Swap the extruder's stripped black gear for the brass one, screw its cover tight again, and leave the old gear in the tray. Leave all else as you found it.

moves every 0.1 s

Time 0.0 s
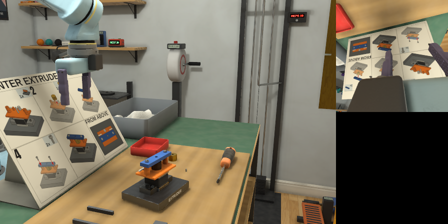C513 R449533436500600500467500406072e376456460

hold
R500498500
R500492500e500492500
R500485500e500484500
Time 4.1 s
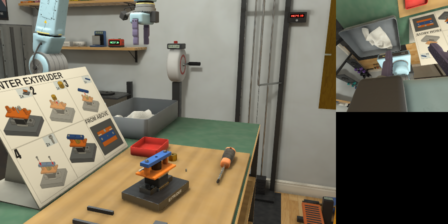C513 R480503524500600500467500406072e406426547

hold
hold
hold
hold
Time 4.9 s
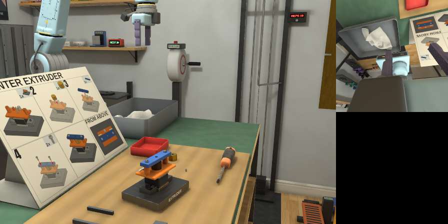C513 R482505523500600499471499404072e408426548

R520523483498486501500
R525530477497481501496
R530535472496477501500
R532537471495475501497
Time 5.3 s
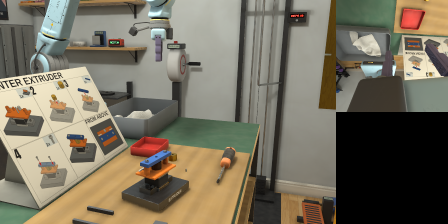C513 R494519513499600494502494400063e421432540

R532537471495476501500
R532537472496476501497
R532538471496476502500
R532538471495476502497
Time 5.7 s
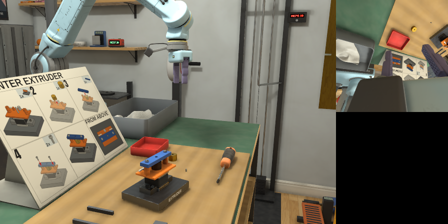C513 R508535500499599487538489408057e438444530

R533538471495476502500
R533538471495475502497
R532537471495476503500
R532537471495476504497
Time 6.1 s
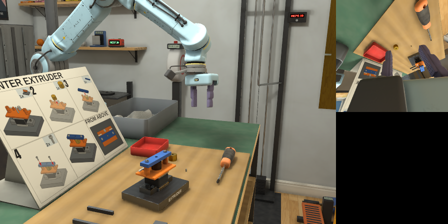C513 R522552488500598480570486430051e452460520

R532537471495476504500
R532537471495476503500
R530536472495478503500
R526532476496482503500
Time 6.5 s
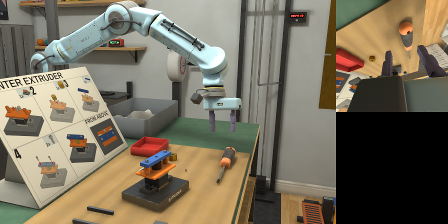C513 R536568476502597474590487458050e463481513

R516525484497488502500
R508519490498494500497
R503510495
R500503498500500500500
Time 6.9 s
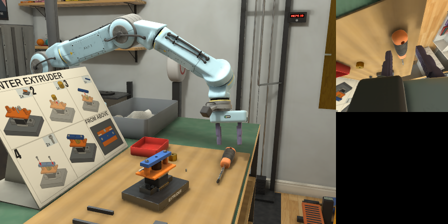C513 R539575472503596473593487466047e467492511

R500500500
hold
hold
hold
R500505499
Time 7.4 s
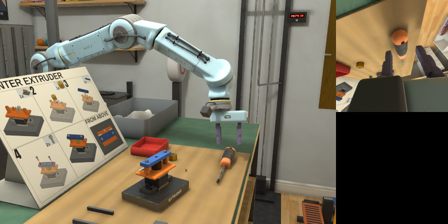C513 R539575472503596473593487466047e467492511

R501511497
R501516496
R501518496
R502516496
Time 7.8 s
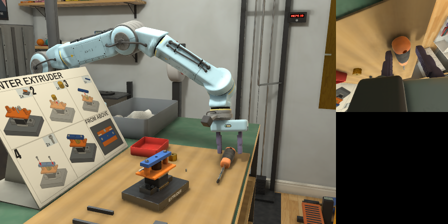C513 R540582470503596473593487466047e468497510

R503510496
R501505498
hold
R500500500500500500460
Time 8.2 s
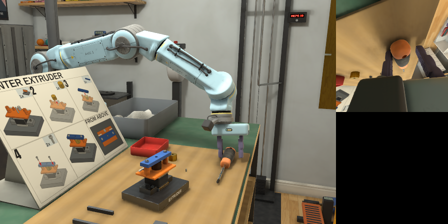C513 R540584470503596473593487466047e469500510

R500500500500499500460
R500501500500499500460
R500500500500500500461
hold
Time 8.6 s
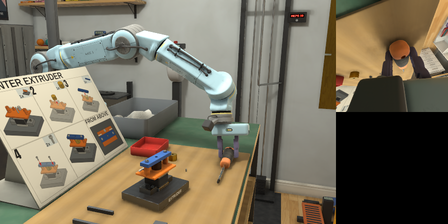C513 R540584470503596473593487467033e469500510

hold
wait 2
R499493500
R497485501
R491478503
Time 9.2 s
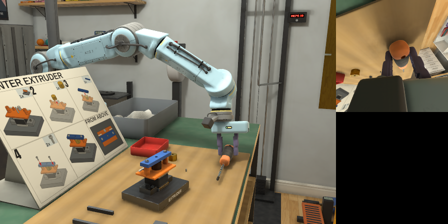C513 R540581470503596473593487467033e468498510

R485476506
R485481506
R488489504
R494495502
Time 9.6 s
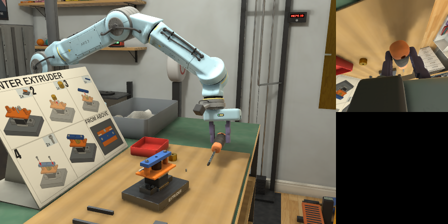C513 R534573472503596473593487467033e464486510

hold
hold
hold
B500496500
